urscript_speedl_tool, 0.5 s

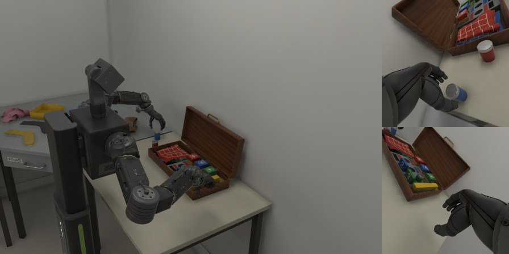R 67 901 1292, 11 98 18, 52 -21 83, 43, tips 12 12 104, 18 67 105, 3 68 105, -11 68 102, -24 69 92. L -199 967 2050, 0 100 0, -96 0 29, 54, tips 13 -6 104, 18 -73 105, 3 -73 105, -11 -73 102, -23 -75 92. Base. Camera 1048, 1 42 91, 100 -2 0

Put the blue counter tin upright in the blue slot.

speedl(in_tool([0.000, 0.000, 0.000, 0.00, 0.00, 0.00]), a=5) # right
rq_move(117) # right
set_thumb([0.000, 0.000, 0.000]) # right
set_index([0.000, 0.000, 0.000]) # right
set_middle([0.000, 0.000, 0.000]) # right
set_ring([0.000, 0.000, 0.000]) # right
set_little([0.000, 0.000, 0.000]) # right
speedl(in_tool([-0.001, -0.002, 0.040, 0.00, 0.00, 0.00]), a=5) # left
rq_move(103) # left
set_thumb([0.000, -0.006, 0.000]) # left
set_index([0.001, 0.003, 0.000]) # left
set_middle([0.000, 0.004, 0.000]) # left
set_ring([0.000, 0.004, 0.000]) # left
set_little([0.000, 0.004, 0.000]) # left
set_base([0.000, 0.000, 0.000])
